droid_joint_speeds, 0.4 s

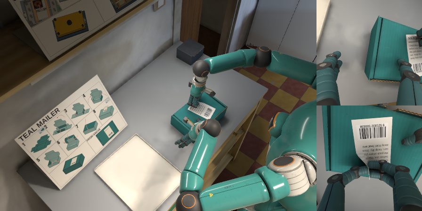R joints 96 22 -62 69 79 -97 -34, 526 32 927, 0 0 -100, -15 99 0, 0, tips 0 -7 130, 12 5 131, -12 5 131. L joints 61 70 -49 133 -127 76 -10, 460 177 911, 50 -17 -85, 1 -98 20, 126, tips 0 75 145, 12 -73 147, -12 -73 147. Torso joints 457. Base. Camera 120 775 2008, 40 -46 -80, -76 -64 -1

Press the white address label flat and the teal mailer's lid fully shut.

[-0.02, 0.00, -0.01, 0.01, -0.02, 0.02, 0.00, 1.00, 0.000, 0.000, 0.000, 0.000, 0.000, 0.000, 0.000, 0.000, 0.000, 0.00, 0.00, 0.00, 0.00, 0.00, 0.00, 0.00, 0.08, 0.000, -0.004, 0.001, 0.000, 0.000, 0.000, 0.000, 0.000, 0.000, 0.000, 0.000, 0.000, 0.000]
